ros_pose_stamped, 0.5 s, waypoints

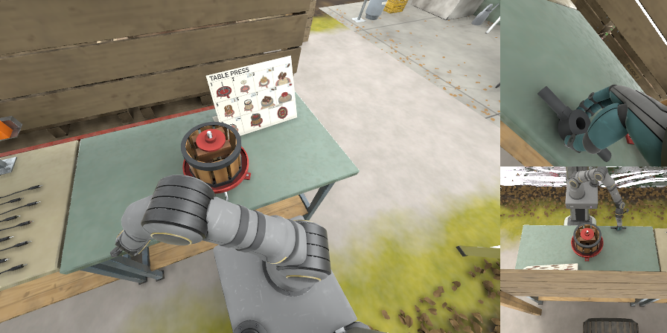R 347 378 30, 0 -1 -100, 100 0 0, 31, tips 12 14 105, 21 58 106, 6 58 105. Base. Camera 7 136 747, 54 -20 -82, -34 -94 0
pose: {position: {x: 0.3467, y: 0.3779, z: 0.0304}, orientation: {x: 0.707, y: 0.708, z: -0.003, w: 0.002}}
gripper: {position: 0.0312}
thumb: {thumb_x: 0.0125, thumb_y: 0.0145, thumb_z: 0.1046}
index: {index_x: 0.0210, index_y: 0.0583, index_z: 0.1055}
middle: {middle_x: 0.0056, middle_y: 0.0582, middle_z: 0.1052}
base: {forward: 0.0000, left: 0.0000, turn_left: 0.000}

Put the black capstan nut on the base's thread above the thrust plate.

pose: {position: {x: 0.3462, y: 0.3778, z: 0.0853}, orientation: {x: 0.707, y: 0.708, z: -0.003, w: 0.003}}
gripper: {position: 0.0159}
thumb: {thumb_x: 0.0145, thumb_y: 0.0426, thumb_z: 0.0966}
index: {index_x: 0.0187, index_y: 0.0445, index_z: 0.1015}
middle: {middle_x: 0.0051, middle_y: 0.0460, middle_z: 0.1002}
base: {forward: 0.0001, left: 0.0001, turn_left: 0.000}
